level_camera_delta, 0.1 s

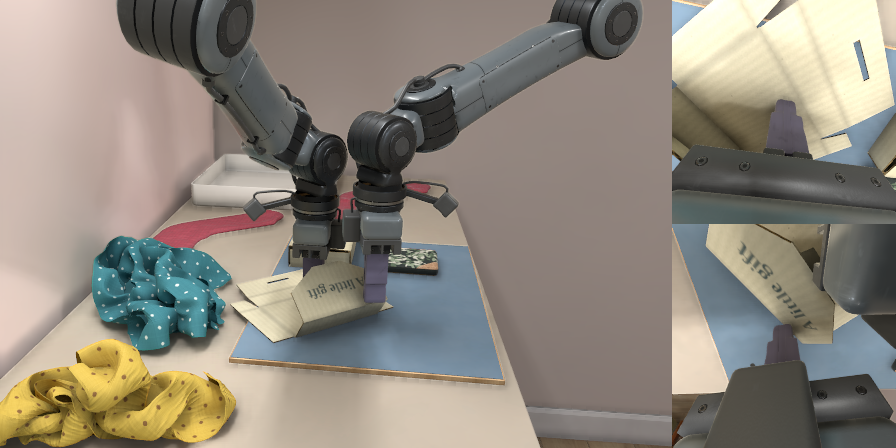R 63 362 781, 0 100 0, -7 0 100, 0. L -22 400 854, 0 100 -1, 11 1 99, 0. Base. Camera 422, 1 32 95, 100 -3 0

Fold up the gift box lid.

R518502481500500500500 L500508499500500500501 B500500500
